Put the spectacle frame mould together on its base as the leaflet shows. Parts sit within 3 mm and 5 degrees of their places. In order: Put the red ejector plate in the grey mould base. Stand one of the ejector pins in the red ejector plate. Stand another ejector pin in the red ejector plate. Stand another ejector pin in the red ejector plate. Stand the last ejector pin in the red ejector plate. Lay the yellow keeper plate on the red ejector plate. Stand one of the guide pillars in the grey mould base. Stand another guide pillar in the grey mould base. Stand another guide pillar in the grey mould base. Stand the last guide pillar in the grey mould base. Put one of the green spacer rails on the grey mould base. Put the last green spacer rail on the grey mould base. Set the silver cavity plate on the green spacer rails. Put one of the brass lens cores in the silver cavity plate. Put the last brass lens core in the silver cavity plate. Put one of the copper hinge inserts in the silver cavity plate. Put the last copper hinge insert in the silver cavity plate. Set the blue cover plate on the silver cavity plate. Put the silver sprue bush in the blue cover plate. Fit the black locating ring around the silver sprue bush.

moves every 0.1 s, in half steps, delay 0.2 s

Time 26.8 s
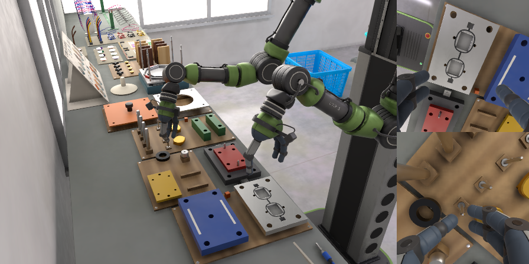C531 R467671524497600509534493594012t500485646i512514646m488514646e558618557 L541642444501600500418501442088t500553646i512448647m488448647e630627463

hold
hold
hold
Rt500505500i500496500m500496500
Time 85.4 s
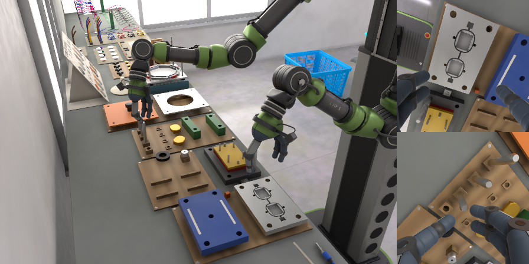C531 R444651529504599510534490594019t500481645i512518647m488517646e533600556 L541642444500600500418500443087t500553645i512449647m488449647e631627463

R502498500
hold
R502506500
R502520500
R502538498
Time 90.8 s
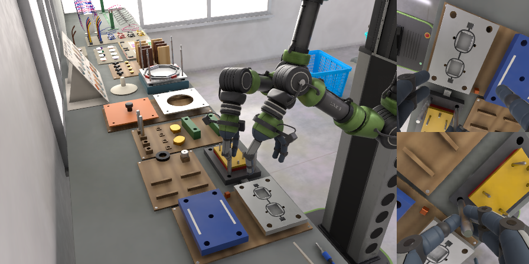C531 R519657475503599510533490594002t500489645i512509647m488508646e580623547 L541642444500600500418500443087t500553645i512449647m488449647e631627463

R502498502
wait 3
R502498502
hold
Ri500492497
R502498502
hold
Ri500494497m500494498
hold
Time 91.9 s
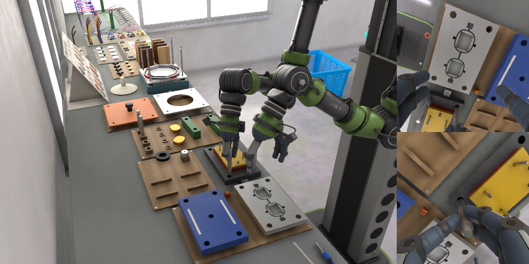C531 R519658475503599510533490594002t500489645i512509647m488508646e580623547 L541642444500600500418500443087t500553645i512449647m488449647e631627463

R502500502
R502504502
R502508502498500500500
R502510502
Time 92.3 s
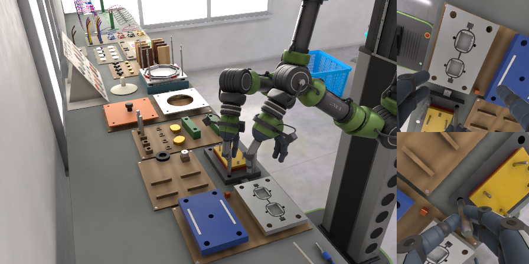C531 R519658475503599510533490594002t500489645i512509646m488508646e580623548 L541642444500600500418500443087t500553645i512449647m488449647e631627463

R502512502
R502512502
R502514502
R502512500
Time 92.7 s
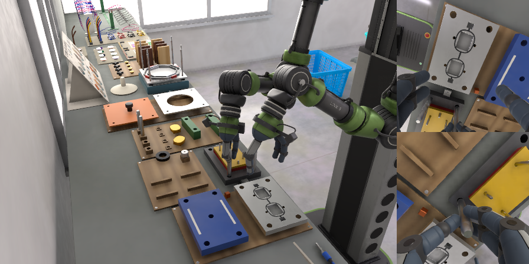C531 R519659475503600509533490594002t500489645i512509646m488508646e580624548 L541642444500600500418500443087t500553645i512449647m488449647e631627463

R500512500
R500510500
R500510500
R502512502
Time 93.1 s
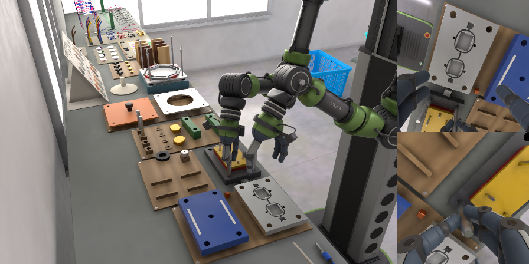C531 R519662475503600509533490594002t500489645i512509646m488508646e581624549 L541642444500600500418500443087t500553645i512449647m488449647e631627463

R502510502
hold
hold
hold
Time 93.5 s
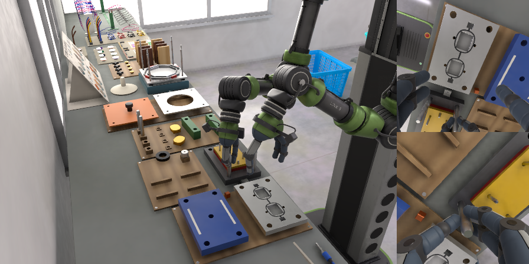C531 R519664475503600509533490594002t500489645i512509646m488508646e581624549 L541642444500600500418500443087t500553645i512449647m488449647e631627463

hold
Rt500506498i500495498m500496498
R502500500500502500500t500501499i500500499m500501499
Rt500495500i500506500m500507500
R502498500500500500500t500493501i500508500m500509501
R502486502t500492501i500508500m500509501
R502472502t500496501i500504501m500505501
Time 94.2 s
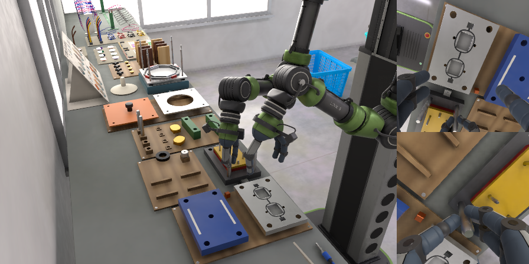C531 R519664475503600509533490594004t500489645i512510646m488509646e581624549 L541642444500600500418500443087t500553645i512449647m488449647e631627463

R502452502i500501500m500501500
R502438502
R494436507
R485444515
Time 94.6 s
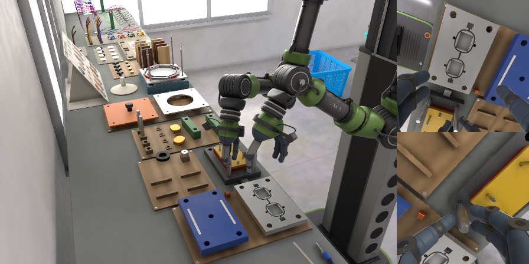C531 R519661476503600509533490594019t500481646i512518647m488518647e581624548 L541642444500600500418500443087t500553645i512449647m488449647e631627463

R463462533
R439476551
R416488571
R401494584
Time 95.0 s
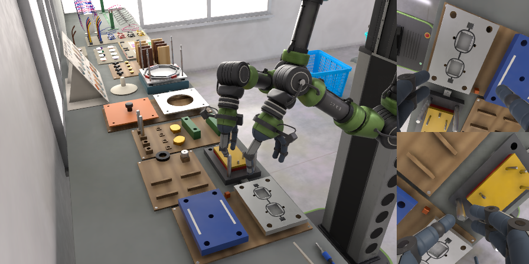C531 R518653477503600509533490594019t500481646i512517646m488517647e578623547 L541642444500600500418500443087t500553645i512449647m488449647e631627463

R394498590
R391498592
R391498592
R391498592
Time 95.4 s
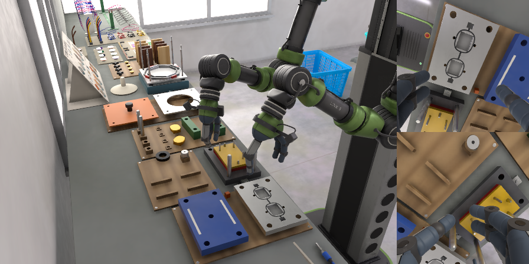C531 R505651487503600509533490594019t500481646i512517646m488517647e572622549 L541642444500600500418500443087t500553645i512449647m488449647e631627463

R391498592
R391498594
R391498592
R391498592
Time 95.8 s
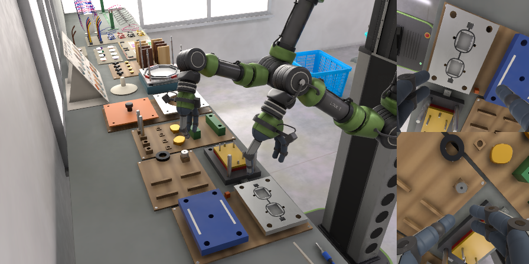C531 R485651503504600509533490594019t500481646i512517646m488517647e563619551 L541642444500600500418500443087t500553645i512449647m488449647e631627463

R391498592
R389498592
R389498592
R391496592
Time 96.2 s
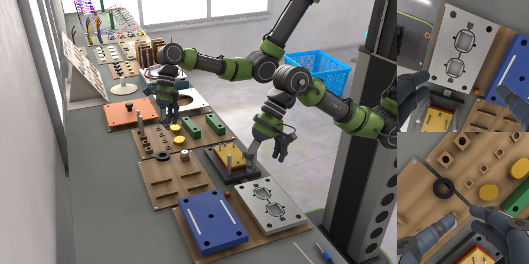C531 R467651518504600509533490594019t500481646i512517646m488517647e552614553 L541642444500600500418500443087t500553645i512449647m488449647e631627463

R398496587
R408496579
R426496564
R448496546
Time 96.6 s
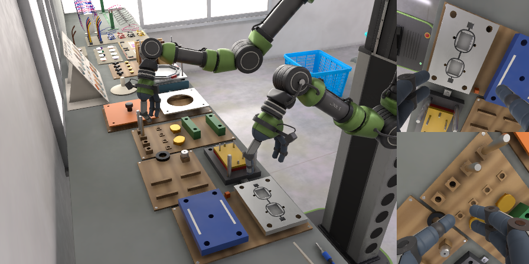C531 R452651530504600509533490594019t500481646i512517646m488517647e538605558 L541642444500600500418500443087t500553645i512449647m488449647e631627463

R470496527
R487498514
hold
hold
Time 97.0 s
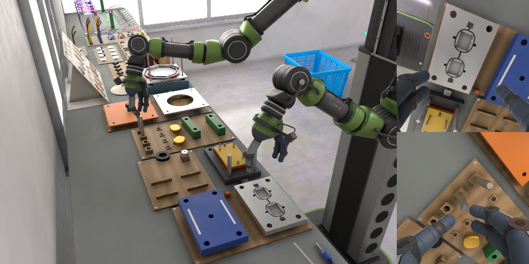C531 R439651541504600509533490594019t500481646i512517646m488517647e529597561 L541642444500600500418500443087t500553645i512449647m488449647e631627463

hold
hold
hold
R503498496
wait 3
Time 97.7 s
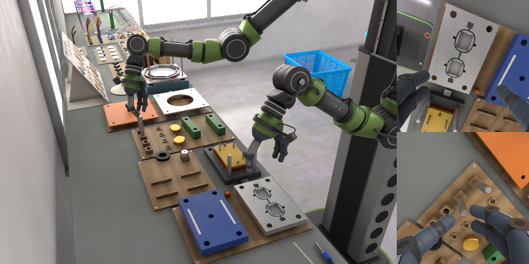C531 R439651541503600509533490594019t500481646i512517646m488517647e529596561 L541642444500600500418500443087t500553645i512449647m488449647e631627463

hold
R502512498502502500500
R504528499
R504548499
R504558501
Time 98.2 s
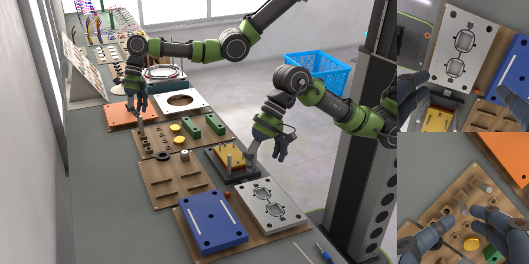C531 R439652541503599509534490594019t500481646i512517646m488517647e529596561 L541642444500600500418500443087t500553645i512449647m488449647e631627463

R504554501
R502544500
R502526500
hold
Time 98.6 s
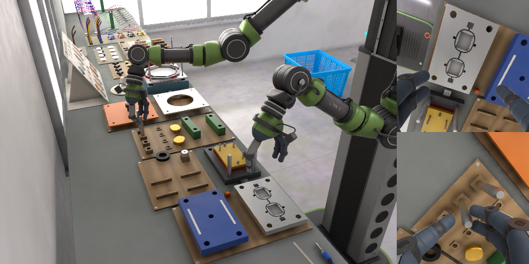C531 R439660541504599510534489593019t500481646i512517646m488517647e529596561 L541642444500600500418500443087t500553645i512449647m488449647e631627463

hold
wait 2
Rt500506500i500496500m500495500
hold
Rt500506500i500496500m500495500
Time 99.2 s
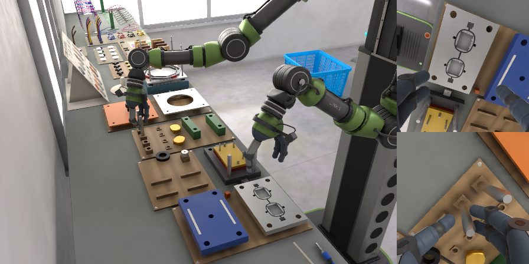C531 R439663541503599510534490593019t500481646i512517646m488517647e529596561 L541642444500600500418500443087t500553645i512449647m488449647e631627463

Rt500506500i500496500m500495500
Rt500506500i500496500m500495500
Rt500503500i500496500m500495500
Rt500503498i500498499m500498499
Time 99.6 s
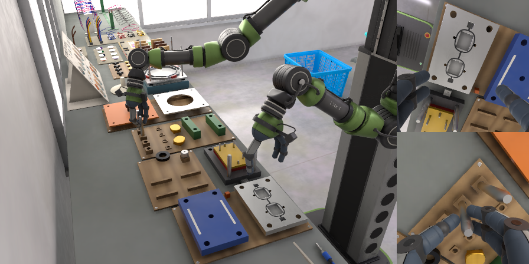C531 R439663541503599510534490593007t500488646i512513646m488512647e529596561 L541642444500600500418500443087t500553645i512449647m488449647e631627463

Rt500506497i500496498m500496498
Rt500509495i500494497m500494497
hold
R504492499t500509496i500493497m500494497
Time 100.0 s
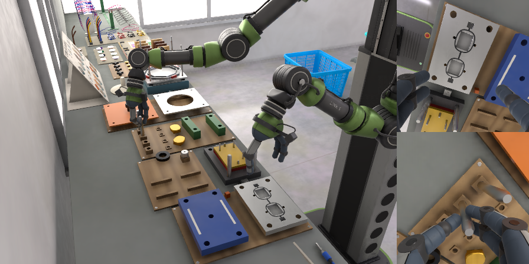C531 R439663541503599510534490593004t500490646i512512647m488510647e529596561 L541642444500600500418500443087t500553645i512449647m488449647e631627463

R504482499t500508497
R504474499
R502466498m500495498
R509464498
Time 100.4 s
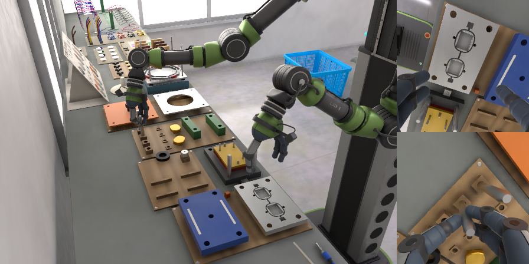C531 R439663541503599510534490593002t500491645i512512646m488509646e529596561 L541642444500600500418500443087t500553645i512449647m488449647e631627463

R517462495
R540468492
R570476486
R598484479
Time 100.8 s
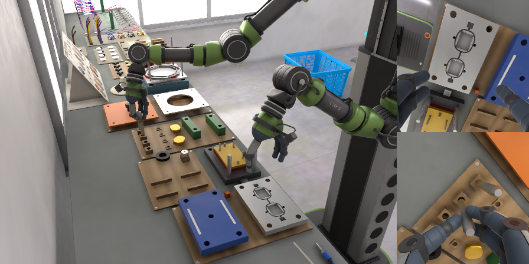C531 R439658541503599510534490593002t500491645i512512646m488509646e530598560 L541642444500600500418500443087t500553645i512449647m488449647e631627463

R622490474
R635494471
R641496470
R641496470
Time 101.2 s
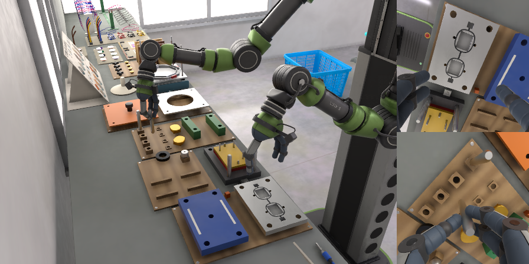C531 R452655538503599510534490594002t500491645i512512646m488509646e542608560 L541642444500600500418500443087t500553645i512449647m488449647e631627463

R641496470
R641496470
R641496470
R641496470
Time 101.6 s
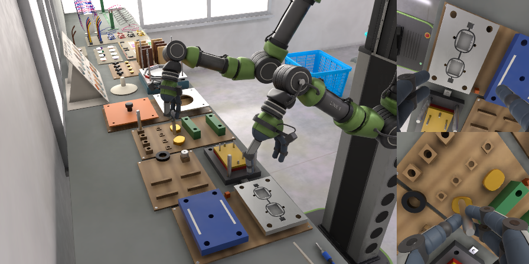C531 R474654533503599510534490593002t500491645i512512646m488509646e560619560 L541642444500600500418500443087t500553645i512449647m488449647e631627463

R641498470
R641498470
R641498472
R634498472
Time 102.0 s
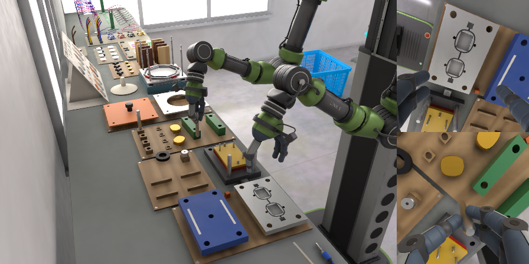C531 R493654529503599510534490593002t500491645i512512646m488509646e579625562 L541642444500600500418500443087t500553645i512449647m488449647e631627463

R624502474
R598508479
R568518487
R538520494
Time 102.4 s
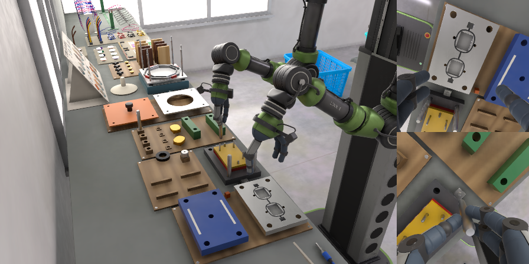C531 R515654524503599510534490593002t500491645i512512646m488509646e596627566 L541642444500600500418500443087t500553645i512449647m488449647e631627463

R519516498
R506506499498500500500
hold
hold
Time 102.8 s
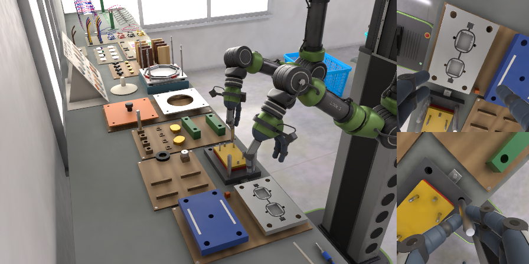C531 R525657522503599510534490593002t500491645i512512646m488509646e603627570 L541642444500600500418500443087t500553645i512449647m488449647e631627463

hold
R502500500
R504504501502500500500
R504508501504500503500
R504512501
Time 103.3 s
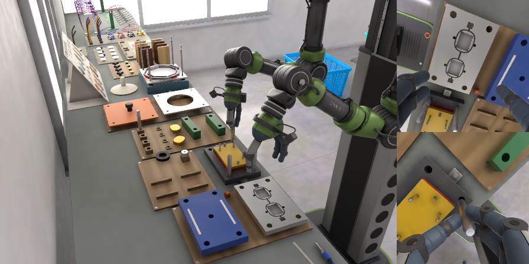C531 R526657522503600509534490594002t500491645i512512646m488509646e603627570 L541642444500600500418500443087t500553645i512449647m488449647e631627463

R504512501
R502514500
R502512500
R502512500t500507497i500492497
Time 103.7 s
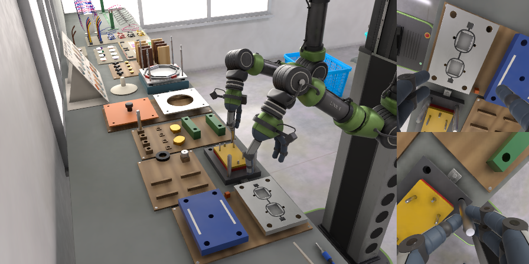C531 R526659522502599511534489593002t500491645i512512646m488509646e604627570 L541642444500600500418500443087t500553645i512449647m488449647e631627463

R502512500
R502512500
R502512500
R502512500
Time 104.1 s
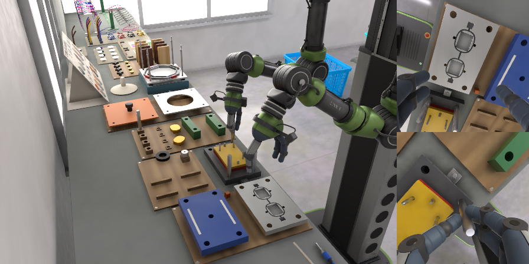C531 R526661522502599511534489593002t500491645i512511646m488509646e605627571 L541642444500600500418500443087t500553645i512449647m488449647e631627463

R502512500
R502508500
R502504500
hold
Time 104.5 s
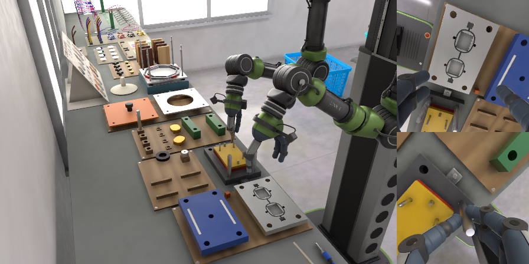C531 R526663522502599511534489593002t500491645i512511646m488509646e605627571 L541642444500600500418500443087t500553645i512449647m488449647e631627463

hold
hold
hold
R502500502
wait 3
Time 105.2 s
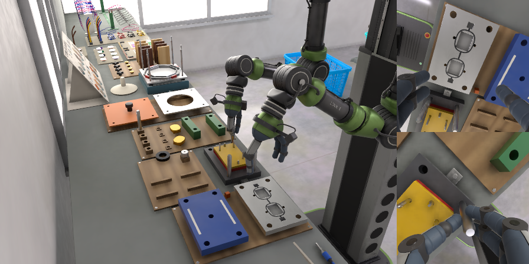C531 R526664522502599511534489593002t500491645i512511646m488509646e605627571 L541642444500600500418500443087t500553645i512449647m488449647e631627463

R502502500t500506498i500493497m500497499
Rt500502499i500497499m500499499
Rt500499500i500501500m500501500
R502500500t500498500i500502500m500502500
R502490500t500497500i500503500m500503500
R502474500t500496500i500504500m500504500
R502450500t500493500i500506500m500506500
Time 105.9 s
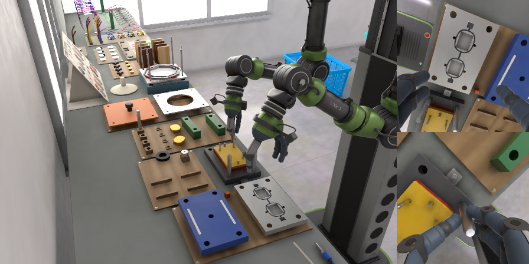C531 R526664522502599511534489593005t500490645i512513646m488510646e605627571 L541642444500600500418500443087t500553645i512449647m488449647e631627463

R500434502i500504500
R491434504i500501500
R474446509
R445464519
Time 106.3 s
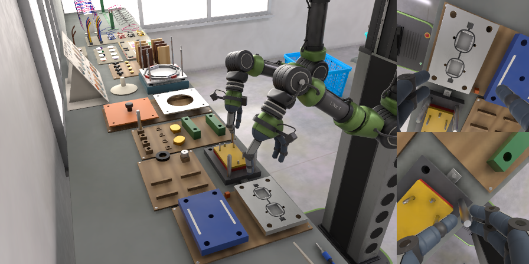C531 R526659522502599511534489593017t500483645i512518646m488516646e604627570 L541642444500600500418500443087t500553645i512449647m488449647e631627463

R416478530 L502500500
R390490539
R375494544
R366498546500500500500
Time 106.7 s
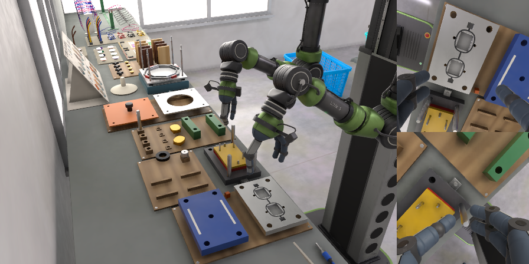C531 R519652524502599511534489593018t500482645i512518646m488517646e597627567 L541642444500600500418500443087t500553645i512449647m488449647e631627463

R364498547
R361498549
R361496549
R361496549500500500500
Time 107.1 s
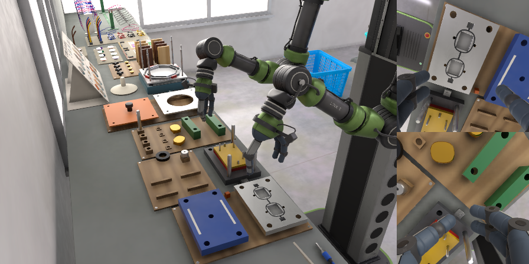C531 R498651531503599511534489593018t500482645i512518646m488517646e581626563 L541642444500600500418500443087t500553645i512449647m488449647e631627463

R361498549
R362498547
R364498547
R364496547500500502500
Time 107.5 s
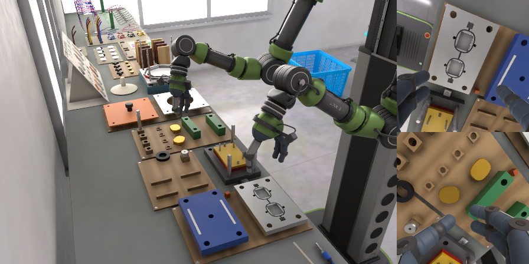C531 R476651539504599510534489593018t500482645i512518646m488517646e562620562 L541642444500600500418500443087t500553645i512449647m488449647e631627463

R364496547
R370496545
R381496541498500502500
R405496534
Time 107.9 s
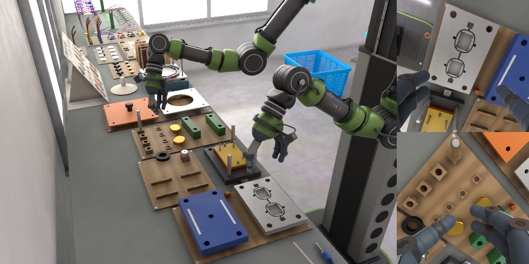C531 R457651545504599510534489593018t500482645i512518646m488517646e543609563 L541642444500600500418500443087t500553645i512449647m488449647e631627463

R432496525
R462496515
R482496507
hold
